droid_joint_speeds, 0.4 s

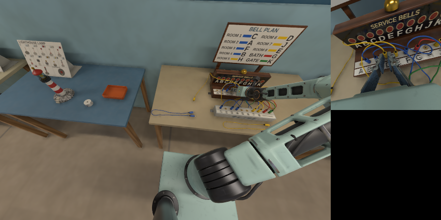R joints 63 52 33 105 124 11 9, 621 -293 84, 74 1 -67, 0 -100 -1, 13. Torso joints 404. Base. Camera -10 144 687, 54 7 -84, 13 -99 0

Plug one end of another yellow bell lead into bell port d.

[-0.05, 0.03, -0.06, -0.01, 0.04, 0.05, -0.02, 1.00, 0.000, 0.000, 0.000, 0.000]
